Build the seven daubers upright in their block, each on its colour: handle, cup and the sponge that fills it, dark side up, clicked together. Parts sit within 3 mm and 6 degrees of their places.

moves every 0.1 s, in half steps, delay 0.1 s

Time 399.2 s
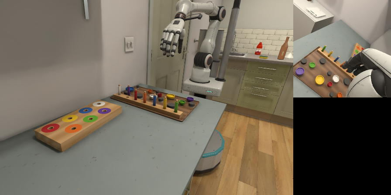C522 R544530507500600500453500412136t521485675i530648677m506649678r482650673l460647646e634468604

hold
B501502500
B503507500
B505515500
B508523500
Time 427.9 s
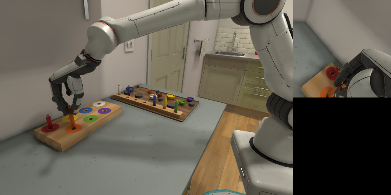C522 R435566381496600501402496522003t521555676i534579678m509581678r485560580l469559572e572481373

R504516498
R502522501
R502528501t502510497i498494498m500494497r500501499
R503528500
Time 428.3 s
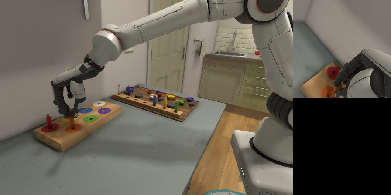C522 R435570381492600502403492521003t521555676i534579678m509581678r485560580l469559572e573480373

R503522500
R503514502
R503508502
hold
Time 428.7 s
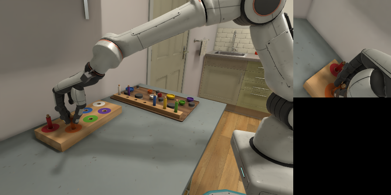C522 R435576381492600502403492521003t522555677i534578678m509581677r486561579l469559572e571481373

R503500500
hold
hold
R502500501t501508498i499495499m500496499
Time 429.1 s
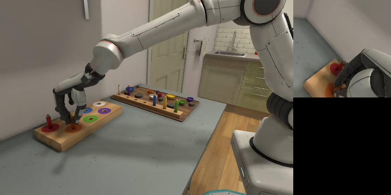C522 R435576381492600502403492521003t522555677i534578678m509581677r486561579l469559572e571481373

R502498501t500503499i500498499m500499499
R502498501t500499500i500501500m500501500
R499498502t500499500i500502500m500501500
R496498502t500498500i500502500m500502500
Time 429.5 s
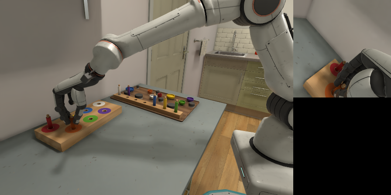C522 R435576381492600502403492521006t521553677i534579678m509582677r486561579l469559572e571481373

R496498502t500498500i500503500m500503500
R498498503t500494500i500507500m500506500r500499502l500499502
R498494503t500488499i500511500m500511500
R500480503498500496500t500487499m500508500r500497509l501497507
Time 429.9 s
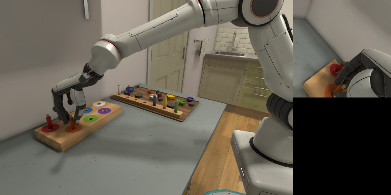C522 R434576381492600502403492521015t521549677i534585678m509587677r486560580l469559573e570482373

R504462505497500490500t500493500m500504501r500498506l501499504
R520448520t500499500l501498508
R539444535500498497500m500499500r500500503l501499506
R559454554500496500500
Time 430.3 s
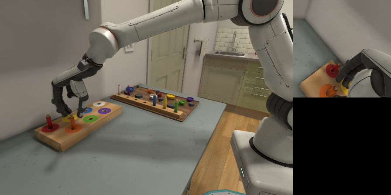C522 R436568384496600501402496521031t521540676i534592678m509593678r486558587l469556581e571481374

R574472565500494500500r500500503
R583486570498494499500r500500503
R587490568498494499500r500500503
R586494565498492499500r500500503l500500501
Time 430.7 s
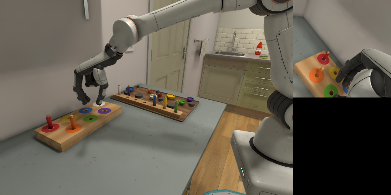C522 R452563397496600501402496517030t521540676i534592678m509592678r486558591l470556584e584473377

R586496562500492497500
R590498560500492497500
R593500557501490498500l501500500
R593500553501490498500
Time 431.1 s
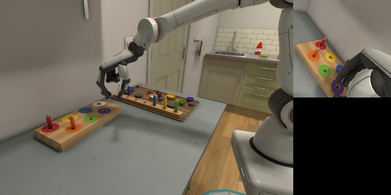C522 R471562411496600500401496511030t521540676i534592678m509592678r486558594l469555585e598468379

R595502551500492497500
R597502548500492497500
R598504546500490497500
R599504542500490497500
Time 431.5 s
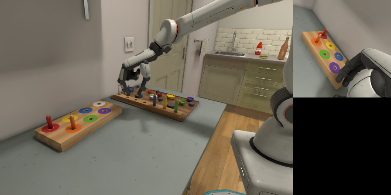C522 R491563422495600501400495504030t521540676i534592678m509592678r486558594l470556585e610465378

R599506539500492497500
R597506535500494497500
R595508531498494496500
R582508526
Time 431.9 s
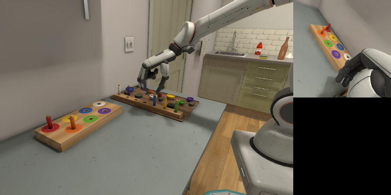C522 R512564430494600500400494498030t521540676i534592678m509592678r486558594l470556585e620464373

R568508520501496496500
R547508511
R528508507
R515506504
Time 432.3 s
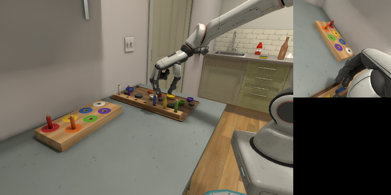C522 R525566434495600500400495496030t521540676i534592678m509592678r486558594l470556585e624464369

hold
hold
hold
R500500500
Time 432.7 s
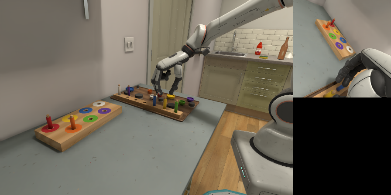C522 R526566434496600500400496496030t521540676i534592678m509592678r486558594l470556585e624464369

hold
R498502499
hold
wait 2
R502512497
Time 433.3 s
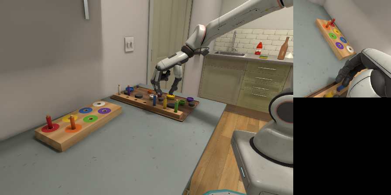C522 R525567434496600500400496496030t521540676i534592678m509592678r486558594l470556585e624464370

R504528495t500503500i499498500m500498500r500500499l500500499
R504538495t500501500i500498500r500499500l500500499
R502538497t500501500m500499500
R501530498t500505499i500497499m500497499r500500498l500500498
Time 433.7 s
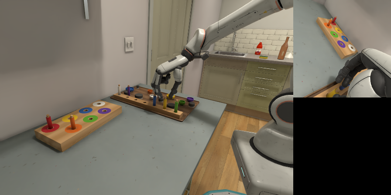C522 R526572433496600500400497496027t521542676i533590678m509591678r486557593l470556584e623464371

R502520501t500501500i500499500m500499500r500500501l500500501
Rt500504499i500498499m500498499r500500499l501500499
Rt501506499i499497499m500497499r500500496l501501497
Rt500498501i500501501m500501501r500500501l500500501
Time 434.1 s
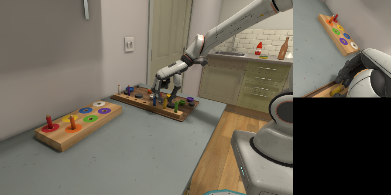C522 R526577433496600500400496496023t521544676i534589678m509589677r486557593l470555584e621464373

Ri500503501m500502501l500500502
R500500500t499498501i501501501m500500501
R500502500t500504500i500495500m500495500
R501502498m500495500
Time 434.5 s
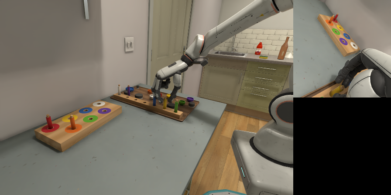C522 R526576433496600500400496496024t521544677i534590678m509589678r486557594l470556584e621464373

R501502498t500505500i500494500m500495500
Rt500504500i500494500m500495500
Ri500494500m500495500
Rt500504500i500494500m500495500
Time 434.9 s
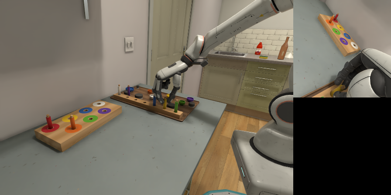C522 R526577433496600500400496496011t521550676i534582678m509583678r486557594l470556585e621464373

Rt500499500i500494500m500495500
Rt500501499i500498499m500499499
Rt500506498i499498498m500498498r500500498l500500498
Rt501512497i499498498m499498498r500500496l501500496
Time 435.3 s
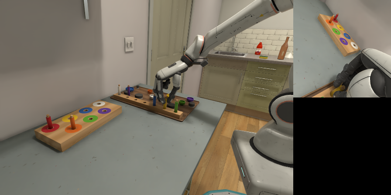C522 R526577433496600500400496496007t521549677i534576679m509578678r486557594l470556585e621464373

Rt501512497i499496499m499496499r500500496l501501496
R500496500m499495498r500500496l501501496
R500480500i499494498r500500496l501501496
R498464499m500494497r500500496
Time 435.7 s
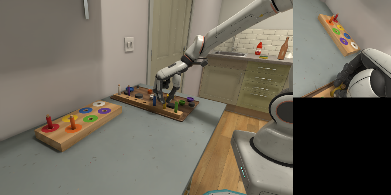C522 R526577433496600500400496496004t522553676i534577678m508579678r486557590l470557580e621464373

R482454494r500501496l500501497
R461454488t500508498i499496499m500495498r500501496l500501497
R432464477r499501496l500501497
R411480468r499501496l500501497
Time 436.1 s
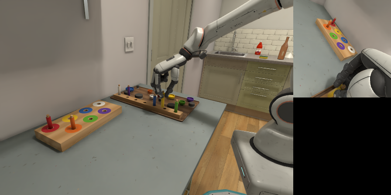C522 R522568432496600500400496496003t522553676i534576678m509579678r486557584l470558576e623464371

R400488465t500510497
R399492467499500502500m500494498r500502498l500501498
R397494466
R396494464i498495498r500502499
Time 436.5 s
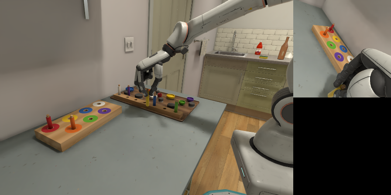C522 R501565425498600500400498496003t522553676i534576678m509579678r486558581l469559573e615465377

R399494464
R399496467
R399498467
R399498467
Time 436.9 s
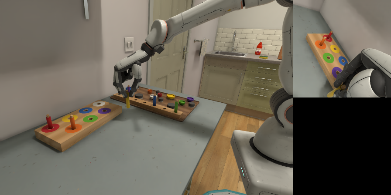C522 R479564417498600500400498496003t522553676i533576678m509579678r486560580l469559572e601468381

R397498466
R397498466
R399498464
R400500465
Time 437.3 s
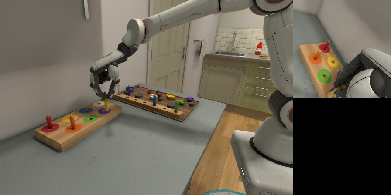C522 R456564410498600500400498496003t522553676i533576678m509579678r486560580l469559572e585474384

R401502468
R403502468
R417504473
R435504480
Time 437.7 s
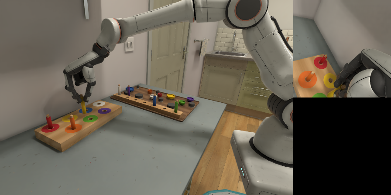C522 R435564402498600500400498496003t522553676i533576678m509579678r486560580l469559572e568485384

R455506486
R473508492
hold
R499500502
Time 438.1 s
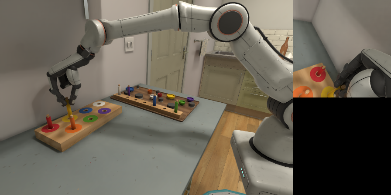C522 R424566398497600500400497496003t522553676i533576678m509579678r486560580l469559572e559493384

hold
hold
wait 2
R503496502
hold
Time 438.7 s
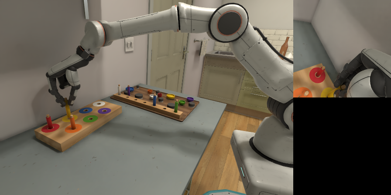C522 R423566398496600500400496496003t522553676i533576678m509579678r486560580l469559572e559493384

R503496502
hold
hold
hold
R503504502502498504500
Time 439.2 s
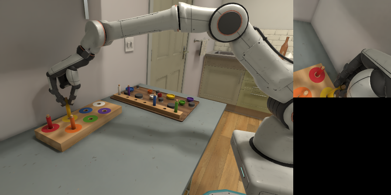C522 R423566399496600500400496496003t522553676i533576678m509579678r486560580l469559572e559493384

R503510502505498506500
R503514502
R503518500
R504524501i499496499m500494497r499501499
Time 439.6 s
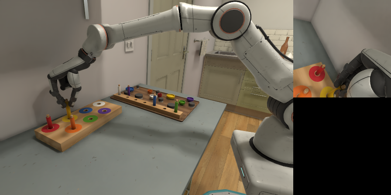C522 R423569399494600502400494495003t522553676i533576678m509579678r486560580l469559572e560491383

R503528500
R502524501
R502520501
R502512501
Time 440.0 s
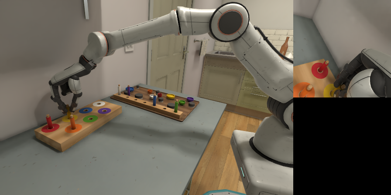C522 R423575399494600502400494495003t522553676i534576678m509579678r485561579l469559572e560492384

R503506500
hold
hold
hold
Rt500505498i500498499m500497498
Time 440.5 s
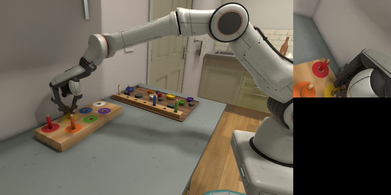C522 R423576399494600502400494495003t522553676i533576678m509579678r485561579l469559572e559492384

R503498500t500499500i500499500m500499500
R502498501i500501500m500501500
R500498500t500499500i500502500m500502500
R497498500t500498500i500503500m500503500
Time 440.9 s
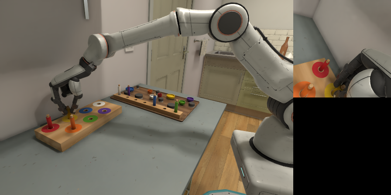C522 R423576399494600502400494495006t522551676i534577678m509580678r485561579l469559572e559492384

R497498500t500497500i500504500m500503500
R497496500t500491500i499512500m500510500r500500504l501498504
R499492502t500489500i500513500m500511500r500498505l500498504
R502478501497500498500t500493500i500510500r500497510l501497508
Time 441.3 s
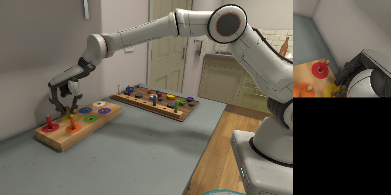C522 R422576399494600502400494495019t522545676i533585678m509587678r485560582l469558574e558493384

R508462503496502495500t500498500m500503500l500499505
R528444509498502496500r500500505l501500505
R554436512498502499500r500500503l501500502
R578442517r500500503l501500502
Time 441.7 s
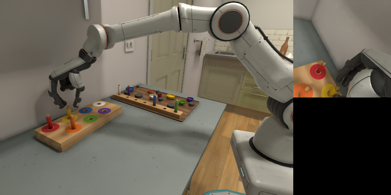C522 R426567400496600500400496496030t522541676i534592678m509592678r486558590l469557581e560492384

R594460523498504499500l500500502
R603476524500506497500r500499502l500500502
R606484524500506497500
R606490524500506497500l501499501
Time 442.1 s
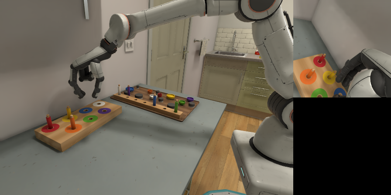C522 R446559405495600500400495500030t522541676i534592678m509592678r486557593l469556583e577478383

R608494524500508497500l501499501
R610496525500508497500
R608498524500508497500
R606500524500508497500
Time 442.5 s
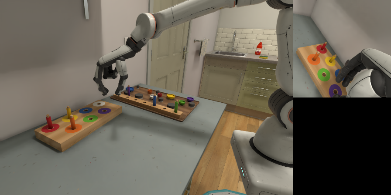C522 R469558410495600500400495506030t522541676i534592678m509592678r486557594l470555584e597469380

R607502525501508496500
R608504524501508496500
R608504524500508497500
R606506524500508497500
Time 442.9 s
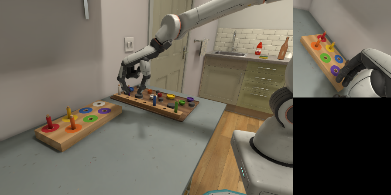C522 R491559415495600500401495512030t522541676i534592678m509592678r486557594l470555584e614465375

R606508524501506496500
R607510525499506494500
R607510525498506496500
R606512524500506497500
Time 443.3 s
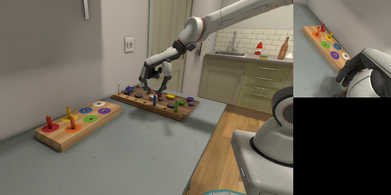C522 R514560421495600500402495517030t522541676i534592678m509592678r486557594l470555584e630464366

R600514522501506496500
R585516521501504496500
R566518516
R544518512500502497500
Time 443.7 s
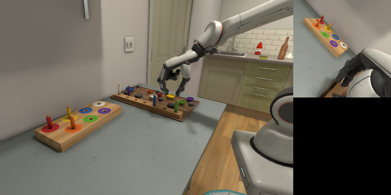C522 R533563425495600501402495521030t522541676i534592678m509592678r486557594l470555584e639467356

R527516508
R512510504
hold
R500500500500500497500
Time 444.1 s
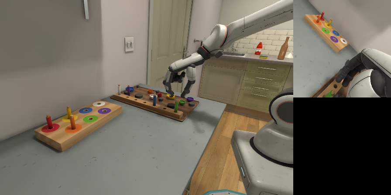C522 R538566426495600501403495522030t522541676i534592678m509592678r486557594l470555584e640468352

R500500500
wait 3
R500500500
R500502500
hold
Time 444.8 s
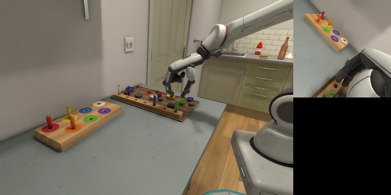C522 R538566426496600500402496522030t522541676i534592678m509592678r486557594l470555584e640467353

R500500500
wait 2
R501514496t500501500i500499500m500499500
R502530494t500505499i500497499m500497499r500501499l500500499
R501538496t500501500i500499500m500499500r500501500l501500500
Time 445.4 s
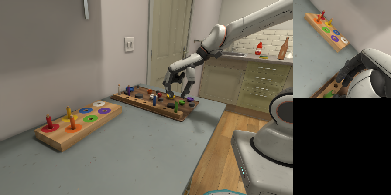C522 R538567426497600500402497522030t522541676i534592678m509592678r486557594l470555584e639467353

R501538498t500504499i500497499m500498499r500501499l501500499
R500530500t500499501i500500501m500500501r500500501l501500501
R502522501t500501500i500499500m500499500r500499500l500501500
Rt500505499i499498499m500497499r500500497l500501498
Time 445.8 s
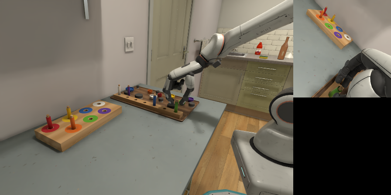C522 R538575425497600500402497522024t522544676i534589678m509590677r486557593l470555584e637466356

Rt500499500i500500499m499500500r500500501l500500501
Ri500501500m500501500r500500501l500499501
R500500500m500502501
Rt500501501i500500501m500498501
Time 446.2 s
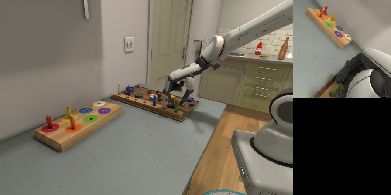C522 R539576425496600500402496522023t522544676i533589677m509589677r486557594l470556585e637466356

R500502500t500504500i500496500m500496500
R500502500t500505500i500496500m500495500
R500502500t500505500i500495500m500494500
Rt500504500i500496500m500495500
